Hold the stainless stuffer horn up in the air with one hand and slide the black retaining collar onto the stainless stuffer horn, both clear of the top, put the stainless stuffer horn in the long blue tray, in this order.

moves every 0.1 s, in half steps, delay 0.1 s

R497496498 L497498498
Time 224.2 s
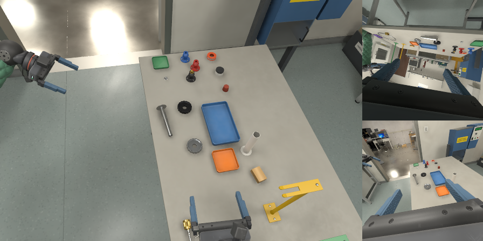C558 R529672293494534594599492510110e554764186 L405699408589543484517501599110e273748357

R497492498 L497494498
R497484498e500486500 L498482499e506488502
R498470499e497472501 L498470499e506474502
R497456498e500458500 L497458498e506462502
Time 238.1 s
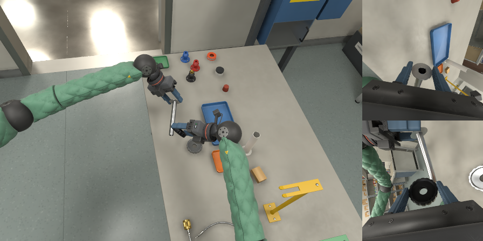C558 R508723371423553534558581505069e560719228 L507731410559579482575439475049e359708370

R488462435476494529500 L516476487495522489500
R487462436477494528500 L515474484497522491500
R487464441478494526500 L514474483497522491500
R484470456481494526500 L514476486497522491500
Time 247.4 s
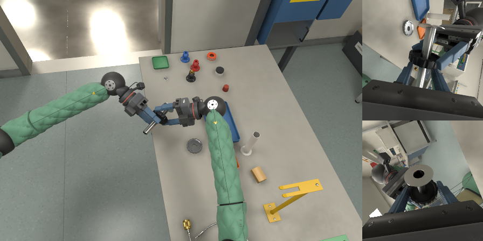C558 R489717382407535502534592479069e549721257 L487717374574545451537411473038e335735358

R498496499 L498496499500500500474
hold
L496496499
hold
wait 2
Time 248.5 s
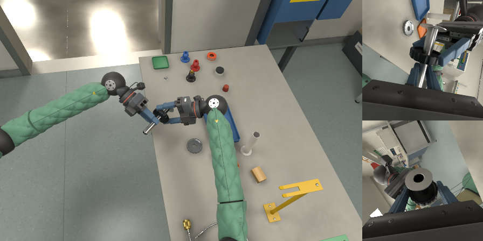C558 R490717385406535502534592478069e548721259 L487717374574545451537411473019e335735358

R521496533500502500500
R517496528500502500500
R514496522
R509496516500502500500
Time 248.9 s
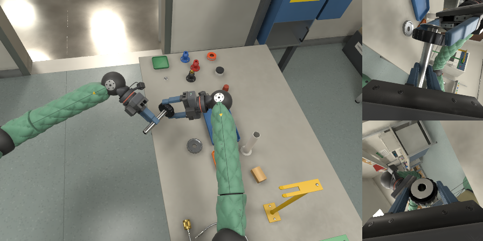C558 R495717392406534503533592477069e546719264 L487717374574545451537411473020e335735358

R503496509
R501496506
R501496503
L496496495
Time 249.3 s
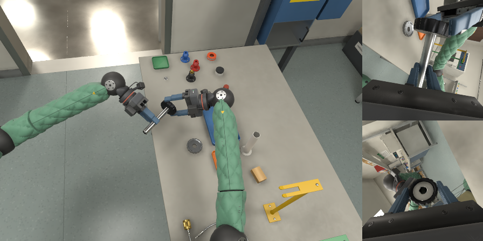C558 R497717394406534504532592477069e546718267 L487717374575545452537411473020e335735358

R502496501500500500517
hold
R500496500
hold
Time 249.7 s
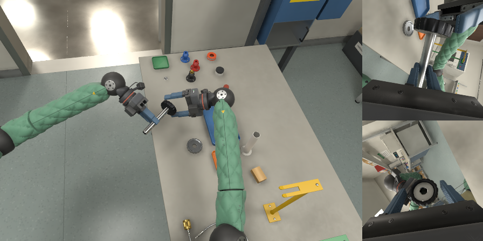C558 R498717395406534503532592476086e545718267 L487717374574545451537411473020e335735358

hold
hold
R504494498
R514490497
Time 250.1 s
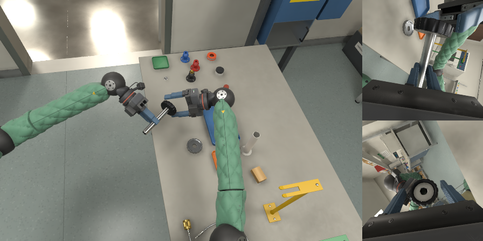C558 R498717395406534504532592476086e545718267 L487717374574545451537411473020e335735358

R528484497
R538480494
R535478483
R524480468501500498504 L498496499
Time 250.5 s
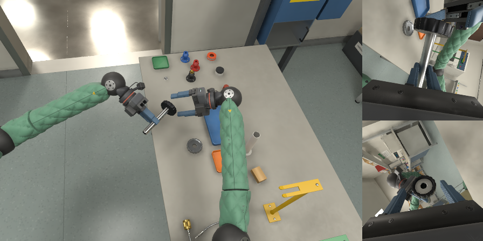C558 R505714394406534504532592476086e547716267 L487717374574545451537411473020e335735358

R502484446 L506496502497498501500
R480486429500500500506 L518498505495496504500
R465490419 L538502508491492511500
R456490411500500500503 L557504516485490516500
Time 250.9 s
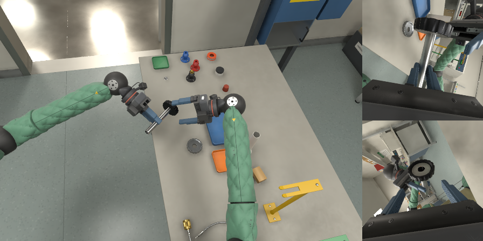C558 R504712381406534504532592477092e552716256 L490718375574546451540411477020e337735358

R453492409 L572506519481486518500
R453492409499500502503 L581506523478484519500
R453490409 L584506522477482521500
R453490411500500500503 L584508522478482522500
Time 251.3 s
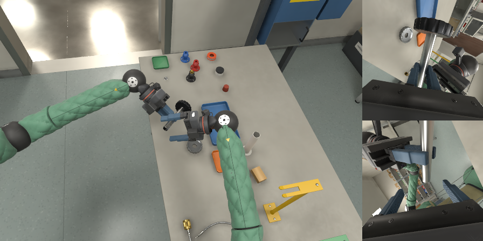C558 R495710362406534504532592476098e558718238 L507720379572549451554416496020e352729360

R452492410 L587512524482482519500
R453492409500498500503 L586512526489482517500e601460488
R453490409 L590518526498480513500e602458484
R453490409499500502503e509496436 L595522530506480513500e605450479
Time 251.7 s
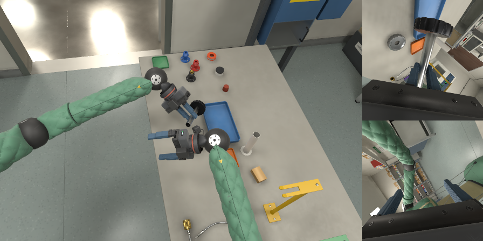C558 R485709342406535504533592477104e562716221 L526724385571553453565425514020e371720360

R454492410 L597524531509480511500e606444477
R454492410 L597528531512480511500e611440470
R458490422 L585528528515482510500
R462492431500498500503 L576528524519484510500
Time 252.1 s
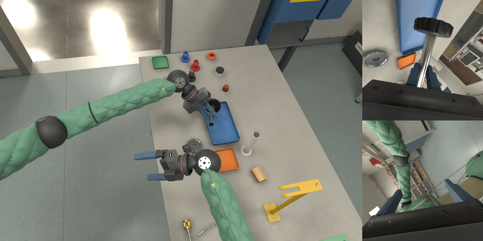C558 R476708323406534504532592476107e565713205 L548730392571562467569430518020e391710356

R471494450 L553532518523488513500
R482496469 L531536511527494518500
R490496486 L510538507529498522500
L498538499531502523500
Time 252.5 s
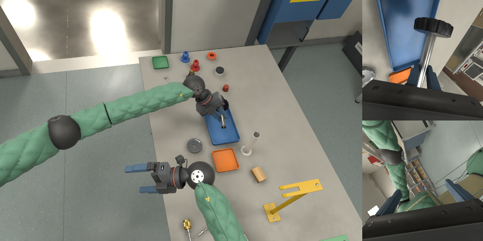C558 R471707314406534504532592476110e567708196 L559739395565574482576436512019e406700351

L493538500531504523500
L495536497529504522500
L493536496529502522500
L492536497529502522500
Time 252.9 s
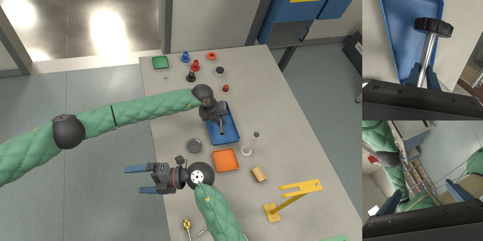C558 R471707314406534504532592476110e567708196 L559748395551586498586449498019e411695349

L493530500526502519500
L494522498521502516500
L493514500516500513500
L496510499513500509500
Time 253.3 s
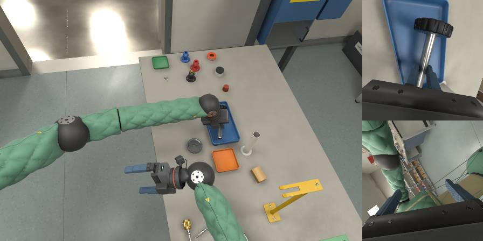C558 R471707314406534503532592476110e567708196 L558756395539591512592462489019e416693346

L497506498508500506500
L495502497505500503500
hold
hold
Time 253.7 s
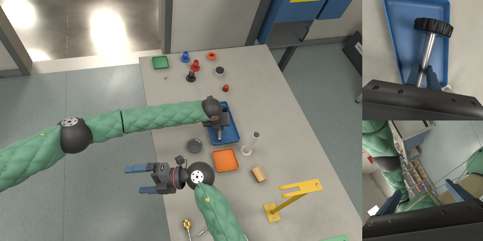C558 R471707314406534504532592476110e567708196 L558758395535592517593467487019e419692344

hold
hold
L497496498500500500510
hold
hold
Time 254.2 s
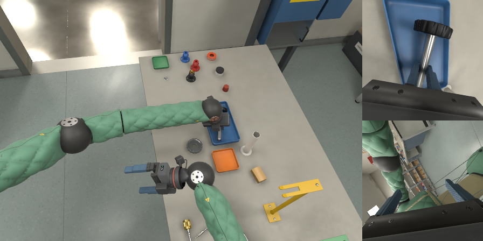C558 R471707314406534504532592476110e567708196 L558758395535592517593467487019e419692344

hold
hold
hold
R497496498
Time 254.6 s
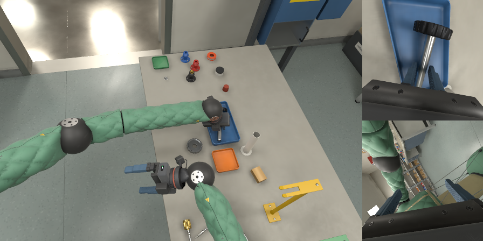C558 R471707314406534504532592476110e567708196 L558758395535592517594467487029e419692344

hold
L494492498
L492486497
L489478495
L486470493
L484458492500500500505
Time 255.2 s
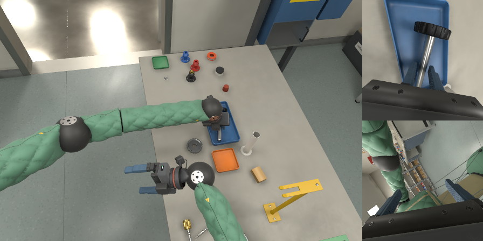C558 R471707314406534504532592476110e567708196 L557756395535592517594467487029e417691346

L481446490
L478436490498498499522e491490511
L477426487
L477418487500500500524
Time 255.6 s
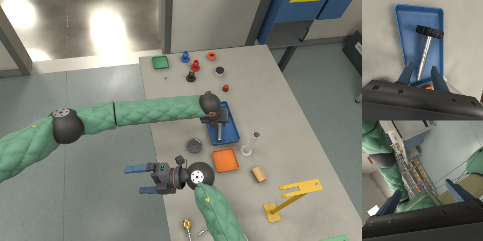C558 R471707314406534504532592476110e567708196 L554746394535592518593467488052e411689352

L476412489
L476412489500500500522
L479420488
L482438491500502500506
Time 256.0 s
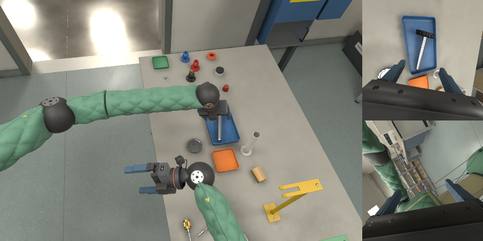C558 R471707314406534504532592476110e567708196 L549729391535592518593467488094e404682359

L487460494
L492478497
hold
L497494498
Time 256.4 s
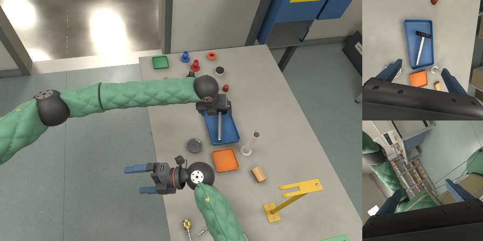C558 R471707314406534504532592476110e567708196 L547719390535592518593467487100e402678361

hold
hold
hold
hold
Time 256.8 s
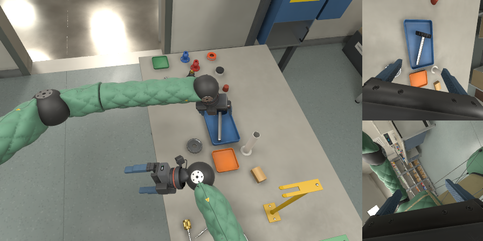C558 R471707314406534504532592476110e567708196 L547719390535592517593467487100e402678361

hold
hold
hold
hold
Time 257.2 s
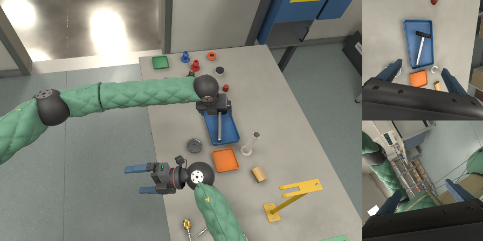C558 R471707314406534504532592476110e567708196 L547719390535592517593467487100e402678361

done
